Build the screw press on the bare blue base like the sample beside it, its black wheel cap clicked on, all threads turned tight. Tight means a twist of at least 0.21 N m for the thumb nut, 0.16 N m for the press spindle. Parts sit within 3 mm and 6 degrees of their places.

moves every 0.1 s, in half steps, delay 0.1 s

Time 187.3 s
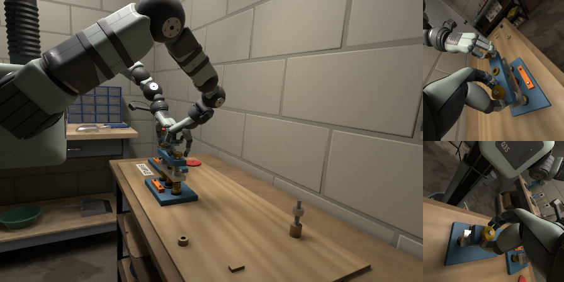C512 R477549442500600501400500494033t513516604i520562605m505562605r491534555e471468389 L461550471499600500417499556034t513484604i520437605m505437605r492467555e388463510

R497498497500386500500t499504500i500495500m500496500 L499498498500400500500t500495500i500505500m500505500
R497498497500402500500 L501498496499412498500
R499500496500442500500t500504500i500495500m500496500 L501498496499448498500t500496500i500505500m500505500
Rt500503500i499500500m500496500 Lt500496500i499500500m500501500
Rt500499500m500496500 L500500500500498500500t500496500
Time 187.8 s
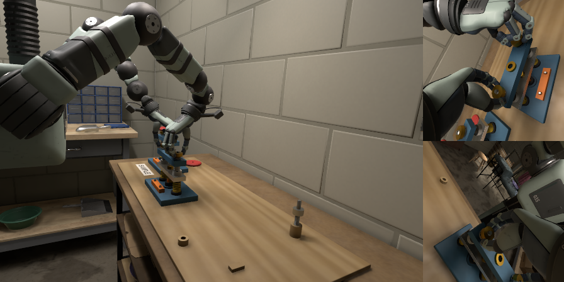C512 R477548441499600500426500433025t512520604i520557605m505557605r491534555e458467407 L461550471500600500400500500025t513479604i521442606m505441606r492467555e391455498

R499500498499516498500t501500500i500498500m500501500 L500500500500512500500t500497499i499504499m500503499
R497500499499556498500t501508499i500493499m500497499r500500499 L497500499500548500500t501489497i499508498m500507498r500499498e484532554
R499500498500594500500t501513497i499492498m500495498r501500497 L499500498501582502500t501482494i499512497m500510496r500500497
R501500497501610502500t501509498i499495499m500497499 L499500498500596500500t500482494m500510496
R499500496500612500500t502509498m500497499e557506391 L499498498500600500500i499511497r500500498
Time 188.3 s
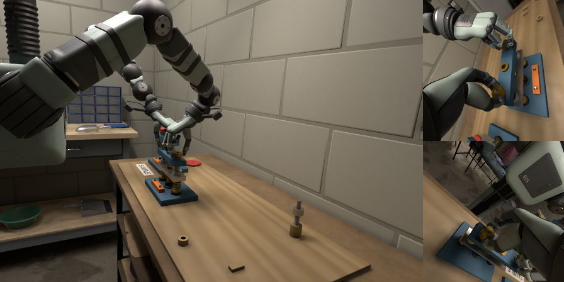C512 R477549442500600500404500474022t511521604i520557605m505556605r492534553e465467399 L461550471499600500408499539021t514477604i520443605m505443605r492466553e389459506

R499498496500612500500t503511497i499493498m500496498r500500498 L497498499500600500500r500500498
R499498496500614500500t503513497i499492498m500495498r500500498 L497498499500602500500r500500498
R499498496500614500500t504515496i499491497m499494498r500500498 L497498499500600500500r500500498
R497498497500614500500t504517495i498490497m499493498r500500498 L497498499500600500500
R497498497500612500500t504518495r500500498 L497498497500598500500r500500498
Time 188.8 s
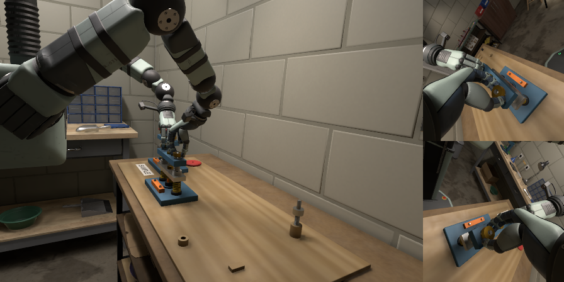C512 R477549441500600500435500576021t511522604i520556605m505555604r492534550e474467365 L461550471499600500483500599021t513477604i520443605m505443605r492466550e398467508

R497498497500612500500i498490497r500501498 L497498497500600500500
R496500499499612498500 L497498499500600500500
R496500499499614498500 L496498499500598500500t500482494i498509498r500499499
R496498499499612498500 L496498499500596500500
R496500499499608498500t503513496i499493498m500495498r500501499e471464564 L496498499500594500500t500487496i499506498m500506498
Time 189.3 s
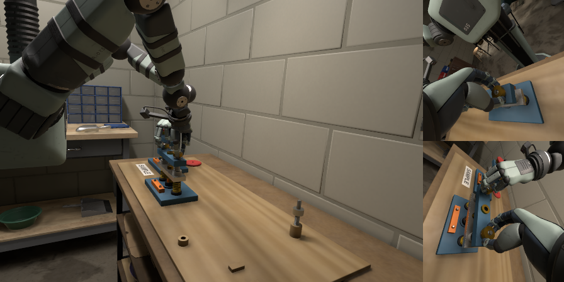C512 R477549441500600500521500598021t511522604i520556605m505555604r492535548e469462358 L461550471500600500559500581021t513478604i520444605m505443605r492466548e413468494

R496500501499604498500t501504499i500498499m500499499r500501500e475476584 L496498499500592500500t500496499i500502499m500502499r500501500
R496498501502598499500t500499500i500501500m500501500r500499500 L496498499500586500500t501500500i501500500m500499500
R496498501501568497500r500499501 L496498499500558500500t501500500i500499500
R496498501499530498500i500501500m500501500 Lt499500500i500499500m500499500
Rt501500500i500501500m500501500 L497500499500504500500t498500500i500498500m500498500
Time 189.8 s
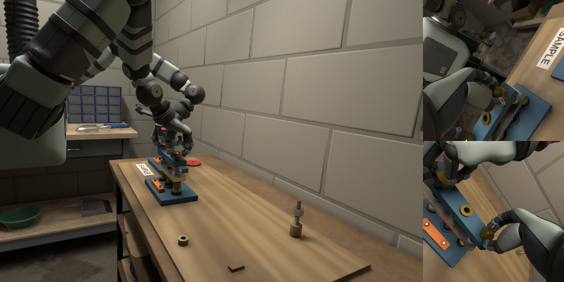C512 R477549441501600501583499555025t511520604i520558605m505557605r492534548e459454378 L461550471499600500597500526025t515480604i520443605m505442605r492466548e423468473

Rt501497500i500503500m500503500 Lt498502499i500496500m500496500
Rt501496500i500504500m500504500 Lm500497500
Rm500503500 Lt499502499
R496500501500484500500r500500501 L496498501501488497500t500502500r500500502
R496500501500446500500t501500500m500501500r500499504 L496498501501460497500i500499500m500499500r500500504
